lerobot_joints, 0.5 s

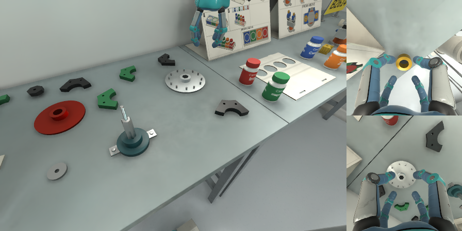R joints 52 55 -49 85 -107 92 120, 505 -344 159, 0 -1 -100, -10 100 -1, 54, tips 0 -34 123, 33 0 124, 0 34 123, -33 0 124. L joints 62 58 -103 132 -130 66 10, 250 234 48, 0 0 -100, 4 -100 0, 53, tips 0 33 123, 33 0 123, 0 -33 123, -33 0 123. Torso joints 587. Base. Head -29 47. Camera 146 -38 331, 60 -33 -73, -48 -88 0
{"right_j1.pos": 52.2, "right_j2.pos": 54.7, "right_j3.pos": -49.1, "right_j4.pos": 85.5, "right_j5.pos": -107.0, "right_j6.pos": 91.6, "right_j7.pos": 120.1, "right_grip.pos": 43, "right_thumb_x.pos": 0.0, "right_thumb_y.pos": -33.5, "right_thumb_z.pos": 123.0, "right_index_x.pos": 33.5, "right_index_y.pos": 0.0, "right_index_z.pos": 123.5, "right_middle_x.pos": 0.0, "right_middle_y.pos": 33.9, "right_middle_z.pos": 123.4, "right_ring_x.pos": -33.5, "right_ring_y.pos": 0.0, "right_ring_z.pos": 123.5, "left_j1.pos": 61.6, "left_j2.pos": 57.7, "left_j3.pos": -102.8, "left_j4.pos": 132.5, "left_j5.pos": -129.8, "left_j6.pos": 65.9, "left_j7.pos": 9.6, "left_grip.pos": 42, "left_thumb_x.pos": 0.0, "left_thumb_y.pos": 33.3, "left_thumb_z.pos": 122.9, "left_index_x.pos": 33.4, "left_index_y.pos": 0.0, "left_index_z.pos": 123.2, "left_middle_x.pos": 0.0, "left_middle_y.pos": -33.5, "left_middle_z.pos": 123.2, "left_ring_x.pos": -33.4, "left_ring_y.pos": 0.0, "left_ring_z.pos": 123.2, "t1.pos": 587.1, "forward.pos": 0.0, "left.pos": 0.0, "turn_left.pos": 0.0, "pan.pos": -28.7, "tilt.pos": 46.9}

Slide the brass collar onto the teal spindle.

{"right_j1.pos": 52.2, "right_j2.pos": 54.7, "right_j3.pos": -49.1, "right_j4.pos": 85.5, "right_j5.pos": -107.0, "right_j6.pos": 91.6, "right_j7.pos": 120.1, "right_grip.pos": 43, "right_thumb_x.pos": 0.0, "right_thumb_y.pos": -33.8, "right_thumb_z.pos": 123.7, "right_index_x.pos": 33.8, "right_index_y.pos": 0.0, "right_index_z.pos": 123.6, "right_middle_x.pos": 0.0, "right_middle_y.pos": 33.8, "right_middle_z.pos": 123.6, "right_ring_x.pos": -33.8, "right_ring_y.pos": 0.0, "right_ring_z.pos": 123.6, "left_j1.pos": 59.8, "left_j2.pos": 55.4, "left_j3.pos": -104.7, "left_j4.pos": 128.3, "left_j5.pos": -132.2, "left_j6.pos": 63.5, "left_j7.pos": 9.5, "left_grip.pos": 43, "left_thumb_x.pos": 0.0, "left_thumb_y.pos": 33.5, "left_thumb_z.pos": 123.0, "left_index_x.pos": 33.3, "left_index_y.pos": 0.0, "left_index_z.pos": 122.7, "left_middle_x.pos": 0.0, "left_middle_y.pos": -34.1, "left_middle_z.pos": 122.7, "left_ring_x.pos": -33.3, "left_ring_y.pos": 0.0, "left_ring_z.pos": 122.7, "t1.pos": 587.2, "forward.pos": 0.0, "left.pos": 0.0, "turn_left.pos": 0.0, "pan.pos": -28.7, "tilt.pos": 46.9}
